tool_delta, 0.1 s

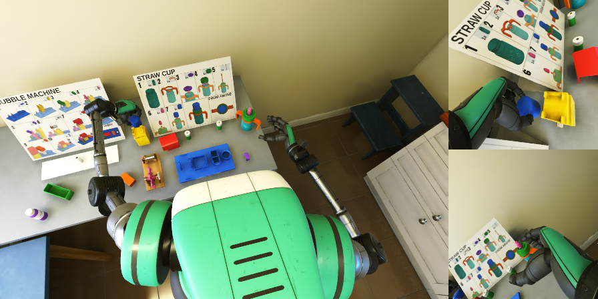R 173 865 523, -88 24 40, 41 1 91, 81, tips 15 -1 124, 21 95 125, 4 95 125, -13 95 122, -27 93 108. L -411 959 624, -2 100 0, -59 -1 -81, 25, tips 16 -19 124, 17 -74 125, 7 -44 64, -10 -41 57, -22 -41 52. Base. Camera 1849, 0 90 44, 100 0 0

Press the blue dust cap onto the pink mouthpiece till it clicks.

R500500500500500500501t500500500i500500500m500500500r500500500l499503499 L501500451500500500485t503470491i503531490m500499498r499499499l500499499 B500500500
